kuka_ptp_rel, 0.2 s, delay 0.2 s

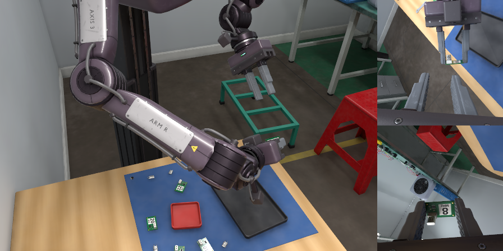R joints 26 37 -35 64 -70 28 -40, 485 -128 144, 8 94 -34, -80 -15 -59, 39. L joints 94 12 -119 120 -42 -56 -96, 423 -79 254, 65 -38 -66, -72 -3 -70, 30. Torso joints 880. Base. Camera 653 -763 715, -43 64 -63, 83 56 0

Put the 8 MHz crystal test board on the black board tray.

R: PTP_REL {A1 7.31, A2 -0.52, A3 -9.17, A4 -0.70, A5 -1.09, A6 -8.74, A7 -2.37}
R: GRIP(29.5)
L: PTP_REL {A1 -0.03, A2 -0.01, A3 -0.10, A4 0.13, A5 0.04, A6 -0.21, A7 0.06}
